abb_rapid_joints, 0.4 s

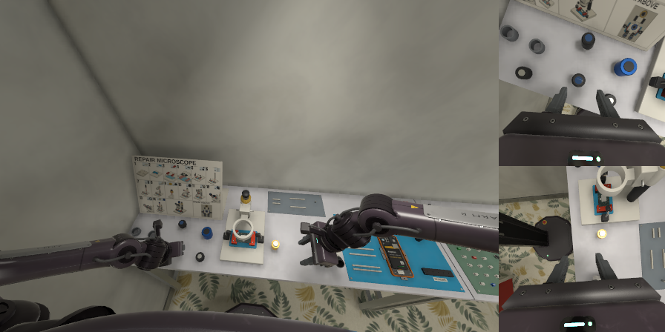R joints 88 61 -122 124 -44 -8 -126, 329 -152 214, 1 35 -94, 100 0 1, 52. L joints 37 74 -94 113 -17 -43 -64, 336 321 95, 36 10 -93, 26 -97 0, 56. Torso joints 947. Base. Head 5 48. Camera 123 7 838, 67 6 -74, 9 -100 0
T_ROB_R: MoveAbsJ [88.5,61.4,-122.5,124.0,-44.1,-7.5,-126.0], vmax, fine, tool0;
T_ROB_R: g_MoveTo 51.9;
T_ROB_L: MoveAbsJ [37.0,74.3,-94.3,113.1,-16.7,-42.9,-64.4], vmax, fine, tool0;
T_ROB_L: g_MoveTo 55.8;
Set_torso [947.0];
Set_base [0.0,0.0,0.0];
Set_head [5.0,47.6];

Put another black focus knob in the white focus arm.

T_ROB_R: MoveAbsJ [88.5,61.7,-122.5,124.6,-44.1,-7.9,-126.0], vmax, fine, tool0;
T_ROB_L: MoveAbsJ [36.9,74.8,-94.4,113.7,-16.3,-43.1,-64.7], vmax, fine, tool0;
Set_base [-0.9,-0.4,0.0];
